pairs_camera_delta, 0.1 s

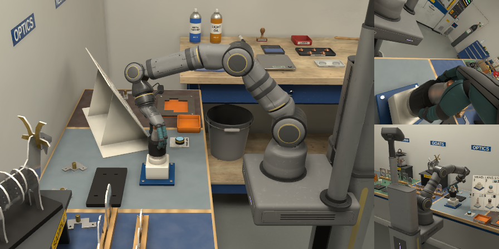R -93 50 1330, -2 88 47, 51 41 -76, 52, tips 13 6 105, 17 71 105, 3 70 105. Base. Camera 1648, 1 -88 -47

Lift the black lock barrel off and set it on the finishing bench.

position x=+0 y=+0 z=-1 rotation rx=+0.5 ry=-16.6 rz=-9.3 grip=-15 thumb thumb_x=+0 thumb_y=+16 thumb_z=-1 index index_x=+0 index_y=-10 index_z=-1 middle middle_x=+1 middle_y=-7 middle_z=-1 | base forward=+0 left=+0 turn_left=+0.0
